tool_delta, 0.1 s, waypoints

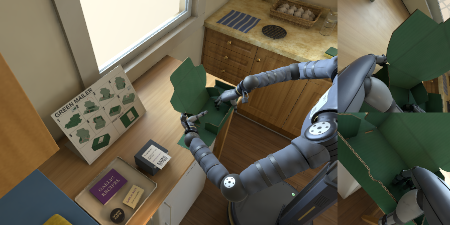R 321 1045 922, 11 99 -3, -96 11 26, 81, tips 16 -1 125, 21 91 126, 4 97 125, -12 91 122, -27 90 109. L 134 982 846, 57 6 82, 72 -52 -46, 96, tips 18 29 116, 23 -118 119, 4 -111 125, -10 -40 66, -23 -39 59. Base. Camera 1957, 0 76 65, 100 0 0

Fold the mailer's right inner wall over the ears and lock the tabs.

R498500507503501500501t499499500i500502500m500499501r500500500l499504498 L478517502502500530500t500503498i499506503m500500500r500500501l500500501 B500500500
